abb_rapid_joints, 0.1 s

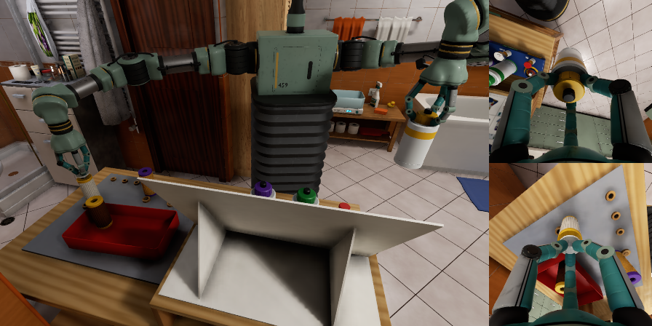R joints 85 81 -98 47 -111 96 11, 339 -755 144, 0 0 -100, -26 96 0, 10, tips 0 -14 146, 10 6 146, -12 6 146. L joints 103 57 -78 112 -127 139 129, 420 297 354, -1 0 -100, -56 83 1, 38, tips 0 25 145, 24 -15 146, -25 -13 146. Torso joints 434. Base. Camera 1042 -192 626, -83 0 -55, 1 100 -2
T_ROB_R: MoveAbsJ [84.7,80.8,-97.8,46.7,-110.7,95.7,11.0], vmax, fine, tool0;
T_ROB_R: g_MoveTo 9.9;
T_ROB_R: Set_thumb [0.0,-13.5,146.2];
T_ROB_R: Set_index [10.2,6.1,146.3];
T_ROB_R: Set_middle [-11.9,6.4,146.3];
T_ROB_L: MoveAbsJ [103.1,56.9,-77.8,112.2,-127.3,139.4,129.3], vmax, fine, tool0;
T_ROB_L: g_MoveTo 37.7;
T_ROB_L: Set_thumb [0.0,24.8,145.5];
T_ROB_L: Set_index [23.9,-14.5,145.7];
T_ROB_L: Set_middle [-24.7,-12.7,145.8];
Set_torso [434.0];
Set_base [0.0,0.0,0.0];

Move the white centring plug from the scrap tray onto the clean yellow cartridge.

T_ROB_R: MoveAbsJ [82.4,80.8,-97.6,46.9,-108.3,92.8,12.1], vmax, fine, tool0;
T_ROB_R: g_MoveTo 0.0;
T_ROB_R: Set_thumb [0.0,2.0,138.2];
T_ROB_R: Set_index [-8.8,-5.4,132.8];
T_ROB_R: Set_middle [8.0,-4.6,133.4];
T_ROB_L: MoveAbsJ [103.2,56.9,-77.8,112.2,-127.3,139.5,129.3], vmax, fine, tool0;
T_ROB_L: g_MoveTo 22.9;
T_ROB_L: Set_thumb [2.0,-2.2,131.5];
T_ROB_L: Set_index [-21.1,7.5,107.7];
T_ROB_L: Set_middle [18.3,4.4,115.9];
Set_base [0.2,0.0,0.0];
